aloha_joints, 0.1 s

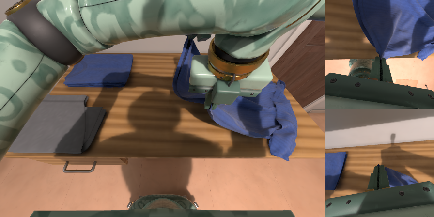R joints 129 29 -111 91 -129 60 48, 720 -117 998, 74 15 -65, 20 -98 0, 2. L joints 115 -6 -74 102 134 -122 -41, 383 -116 985, 15 -13 -98, -20 -98 9, 3. Torso joints 188. Base. Head 0 54. Camera 209 0 1210, 58 0 -81, 0 -100 0
[2.001, -0.099, -1.293, 1.774, 2.332, -2.132, -0.717, 0.03, 2.253, 0.511, -1.936, 1.586, -2.255, 1.041, 0.837, 0.02, 0.188, 0.000, 0.000, 0.000, -0.001, 0.948]

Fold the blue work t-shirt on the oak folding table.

[2.001, -0.102, -1.293, 1.771, 2.332, -2.133, -0.718, 0.01, 2.253, 0.513, -1.936, 1.587, -2.256, 1.040, 0.838, 0.00, 0.188, 0.000, -0.003, 0.000, -0.001, 0.946]
